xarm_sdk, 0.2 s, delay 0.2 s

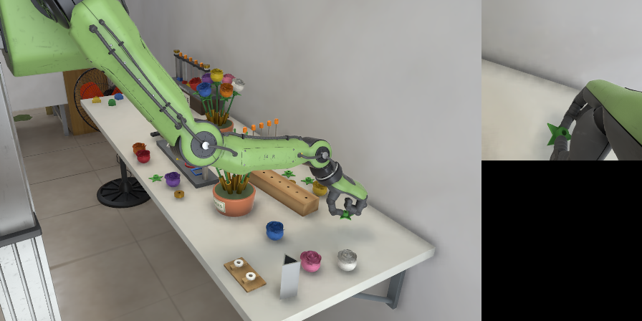R 612 -361 884, 2 0 -100, 88 -48 2, 3, tips 18 33 106, 18 58 108, 6 44 64, -10 43 56. Base. Camera -121 -960 1492, 50 74 -45, 83 -55 2
arm.set_servo_cartesian([612.3, -361.1, 883.7, 178.9, -0.5, 61.3])
arm.set_gripper_position(29)
arm.move_thumb(17.6, 33.0, 106.4)
arm.move_index(18.3, 58.5, 108.1)
arm.move_middle(6.5, 44.0, 63.6)
arm.move_ring(-10.1, 42.5, 56.5)
base.move(0.0, 0.0, 0.0)

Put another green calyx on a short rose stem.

arm.set_servo_cartesian([561.9, -394.5, 975.9, 170.9, -4.4, 53.1])
arm.set_gripper_position(0)
arm.move_thumb(17.9, 38.5, 103.8)
arm.move_index(19.6, 51.5, 104.6)
arm.move_middle(6.5, 44.3, 63.2)
arm.move_ring(-10.1, 42.7, 56.3)
